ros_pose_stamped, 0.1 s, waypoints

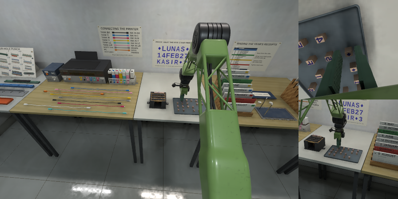R 960 -5 25, 0 0 -100, 100 1 0, 25. Base. Camera 25 201 794, 76 5 -64, 7 -100 0
pose: {position: {x: 0.9600, y: -0.0051, z: 0.0252}, orientation: {x: -0.703, y: -0.712, z: 0.001, w: 0.000}}
gripper: {position: 0.0246}
base: {forward: 0.0000, left: 0.0000, turn_left: 0.000}

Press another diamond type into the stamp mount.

pose: {position: {x: 0.9600, y: -0.0049, z: 0.0101}, orientation: {x: -0.703, y: -0.711, z: 0.001, w: 0.000}}
gripper: {position: 0.0249}
base: {forward: 0.0000, left: -0.0007, turn_left: 0.000}
